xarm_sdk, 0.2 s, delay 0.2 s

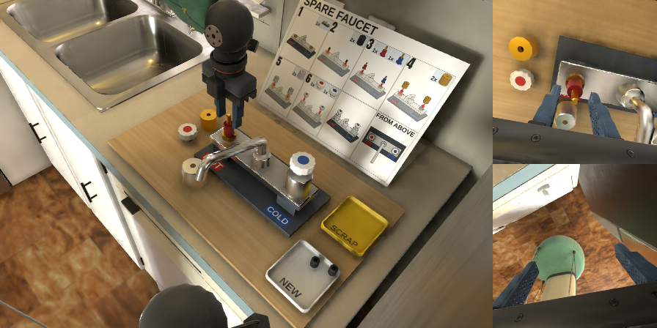R 467 -275 981, 0 0 -100, 0 -100 0, 110. L 747 119 1045, 0 0 -100, 22 -97 0, 40. Base. Camera 451 -398 1575, 37 54 -75, 85 -53 3
right.set_servo_cartesian([467.4, -275.2, 981.5, 180.0, 0.1, 0.0])
right.set_gripper_position(850)
left.set_servo_cartesian([747.2, 118.8, 1045.4, -179.9, 0.0, 12.8])
left.set_gripper_position(310)
base.move(0.0, 0.0, 0.0)

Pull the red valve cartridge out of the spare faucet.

right.set_servo_cartesian([467.5, -275.8, 981.1, 179.9, 0.2, 0.0])
left.set_servo_cartesian([747.2, 117.9, 1038.6, -180.0, 0.0, 12.8])
